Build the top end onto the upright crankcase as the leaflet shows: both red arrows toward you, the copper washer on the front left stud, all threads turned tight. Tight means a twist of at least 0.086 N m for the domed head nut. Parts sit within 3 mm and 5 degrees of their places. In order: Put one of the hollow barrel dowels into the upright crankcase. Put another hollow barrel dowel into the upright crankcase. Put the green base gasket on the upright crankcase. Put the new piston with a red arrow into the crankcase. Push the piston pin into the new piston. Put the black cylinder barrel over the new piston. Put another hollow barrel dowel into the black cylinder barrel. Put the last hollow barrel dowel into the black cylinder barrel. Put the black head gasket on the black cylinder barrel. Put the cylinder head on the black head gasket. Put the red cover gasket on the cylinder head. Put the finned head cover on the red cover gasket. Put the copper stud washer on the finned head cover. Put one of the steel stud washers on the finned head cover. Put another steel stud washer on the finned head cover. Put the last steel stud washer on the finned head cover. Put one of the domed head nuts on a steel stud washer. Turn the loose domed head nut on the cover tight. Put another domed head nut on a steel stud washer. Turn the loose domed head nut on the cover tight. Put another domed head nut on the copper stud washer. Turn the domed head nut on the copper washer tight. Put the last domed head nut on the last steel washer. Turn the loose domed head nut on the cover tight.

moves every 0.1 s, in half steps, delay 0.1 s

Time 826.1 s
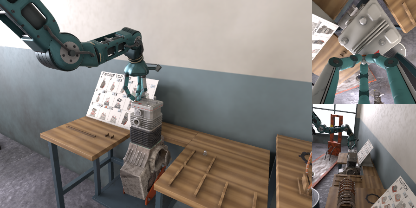C518 R482558450501600499485500401011t500486652i512507652m488507652e441510379

R500498500500386502500t500499499m499501499
R502500500502384498500t500500499
R502500500504384496500
R500498500508384492500
R498496500510386488500
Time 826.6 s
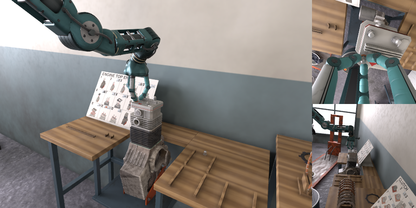C518 R483558450502600502577499436014t500485652i513507652m487508651e452497386

R498498498510384482500
R498498498509384478500t500501500
R498498498505386478500
R498498498501386476500
R498498500495386474500t500499500
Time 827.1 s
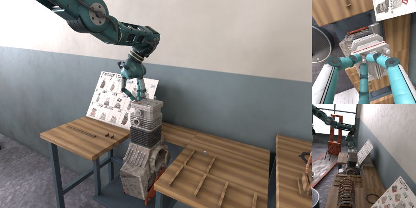C518 R483558450510598516593485532014t500485652i513507652m486508651e455486393

R498500500493388474500
R498498502487388476500
R498500500484388478500
R500498502480388482500
R500502500476388487500i501500500m500500501
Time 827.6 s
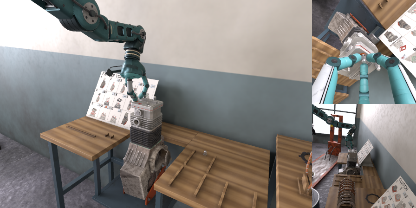C518 R482558450512597519518479596015t500484652i513508652m486508651e447486399

R502500502476386491500m499500501
R500502502476386495500
R500500502476386499500t500499500
R500500502478384501500
R500502500484386502500i501500500
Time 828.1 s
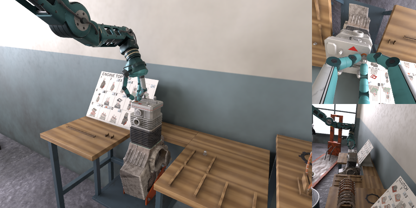C518 R482558450503600506425498566016t500484652i514508652m486508652e440490400

R500502498488386502500
R500502498494384500500
R502500498498392500500
R502500498500432498500
R502498500502474498500
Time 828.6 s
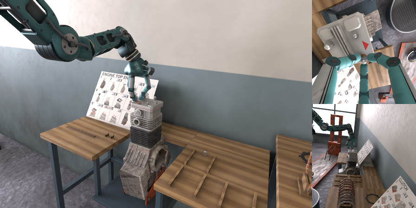C518 R483558450500600499403500474017t500483652i514508652m486508652e436505388

hold
hold
hold
hold
R498500498
R498500496
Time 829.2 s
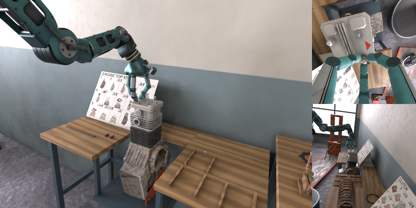C518 R483558450501600500405501470017t500483652i514508652m486508652e436507386

hold
hold
hold
R500502500498462502500t500504500i496498500m504498500
R500502500498428502500
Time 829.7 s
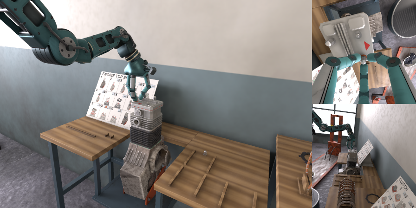C518 R482558450500600500405500468017t500483652i514508652m486508652e435507386

R502502500500428500500t500504500i496498500m504498500
R500500500502448500500t500499500i496498500m500500499
R500502498502468500500t500502499i497498498m504498498
R500502500500490500500t500507497i492496496m509495496
R498502500500540500500t500509496i492495495m510494495
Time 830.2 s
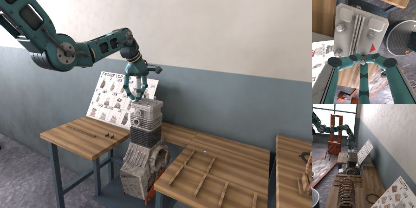C518 R482558450500600500431500427010t500485652i510506652m488507652e437510381

R498502500500588500500t500509496
R500502500500614500500i492495495m510494495
R500500502500620500500t500511495i491494494m511493494
R500500500502620498500t500512495i490494494m512492493
R500500500504618498500t500512494i489493493m513492492
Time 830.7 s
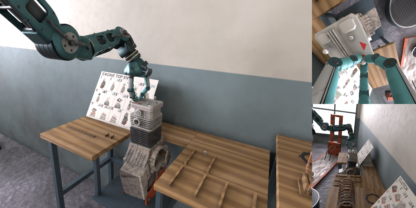C518 R482559450500600501400500501008t500486652i509505651m489506652e436504389

R500500500510618498500i489493494m513491492
R500500498516618498500i489493494m513491492
R500498496522618497500i489493494m513491492
R500498496524618499500
R500498496524616505500
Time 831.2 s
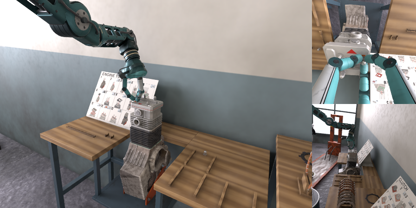C518 R482559450507599511452493587008t500487652i509505652m489507653e441490400

R500498496524616511500t500510495m514490491
R500496498522616515500m514490491
R502496498520616518500t500509496i489493493m514490491
R502498498516616522500m514490491
R502498498513616524500m515490490
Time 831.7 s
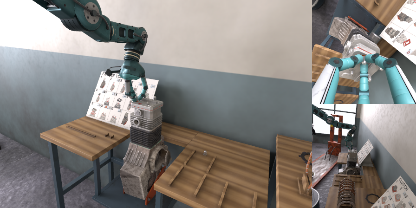C518 R482559450513597519552477582007t500488651i510506652m489507653e448485398

R502498500509616526500i487493492m515490490
R502498500505616526500m514490491
R502498500501616526500
R502500500497618524500
R502500500492618520500m513492492
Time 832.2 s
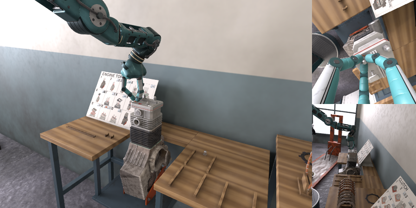C518 R482559450508599510600493495007t500488652i511506652m490506652e455487393

R502500500490620516500
R502500500494620512500
R500502498498620506500
R500500498500620502500
R498500498500618498500
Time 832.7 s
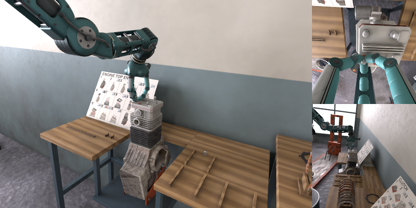C518 R482559450500600499545499411007t500488652i510506652m490506652e450500384

R498502498502618498500
R498500498502612498500
R500500498502574498500
hold
R500500498502504496500
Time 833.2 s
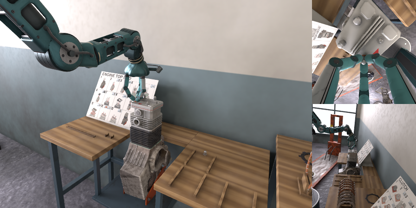C518 R482559450499600500462499407007t500487652i510506652m490506652e440510379

hold
hold
R500500498500498498500t500507497i490494495m509494495
R500498498500488498500t500503499i497498499m503498499
R500498498500450498500t500499500i501500500m499500500
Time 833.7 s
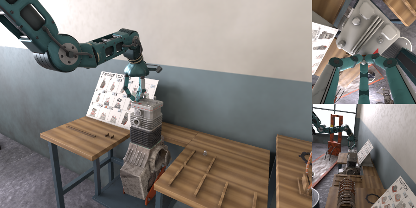C518 R482559450500600500463500407007t500487652i510506652m490506652e439510379

R500498498500410500500t500499500
R500498498500388500500t500499499i502501499m498501499
R500498500502384500500t500499499m498501500
R502498502502384498500m498501500
R502496502504384496500i501500500
